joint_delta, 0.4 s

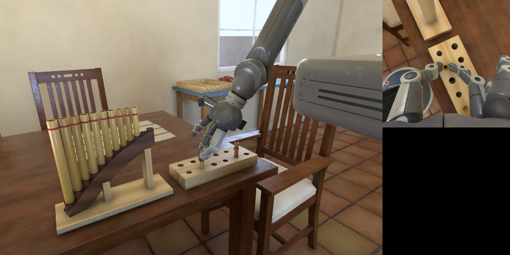R joints 26 57 34 127 -41 -5 52, 482 191 95, 14 50 -85, 97 -26 0, 9, tips 0 -18 175, 30 117 163, 0 14 177, -30 117 164. Torso joints 865. Camera -145 426 402, 90 -28 -32, -31 -95 -3

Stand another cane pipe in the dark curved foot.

R559437592530501575494491t500513495i500487509m500480491r500487509
